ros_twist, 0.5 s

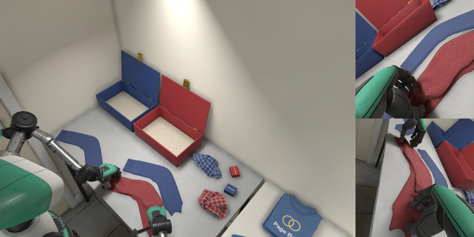R 401 -144 22, 0 0 -100, 50 86 0, 34, tips 15 23 125, 21 71 125, 4 71 125, -12 72 122, -28 74 109. L 413 149 28, 0 0 -100, -99 -15 0, 41, tips 15 -19 124, 21 -75 125, 4 -75 125, -12 -73 122, -28 -74 109. Base. Camera 116 -561 1205, 50 47 -73, 67 -74 -1

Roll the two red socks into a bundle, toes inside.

right_twist: {linear: {x: 0.000, y: 0.000, z: -0.001}, angular: {x: 0.00, y: 0.00, z: 0.00}}
right_gripper: {position: 0.034}
right_thumb: {thumb_x: 0.000, thumb_y: 0.000, thumb_z: 0.000}
right_index: {index_x: 0.000, index_y: 0.000, index_z: 0.000}
right_middle: {middle_x: 0.000, middle_y: 0.000, middle_z: 0.000}
right_ring: {ring_x: 0.000, ring_y: 0.000, ring_z: 0.000}
right_little: {little_x: 0.000, little_y: 0.000, little_z: 0.000}
left_twist: {linear: {x: -0.001, y: 0.004, z: 0.021}, angular: {x: 0.00, y: 0.00, z: -0.02}}
left_gripper: {position: 0.040}
left_thumb: {thumb_x: 0.000, thumb_y: -0.002, thumb_z: 0.000}
left_index: {index_x: 0.000, index_y: 0.000, index_z: 0.000}
left_middle: {middle_x: 0.000, middle_y: 0.000, middle_z: 0.000}
left_ring: {ring_x: 0.000, ring_y: -0.002, ring_z: 0.000}
left_little: {little_x: 0.000, little_y: 0.000, little_z: 0.000}
cmd_vel: {linear: {x: 0.000, y: 0.000}, angular: {z: 0.000}}
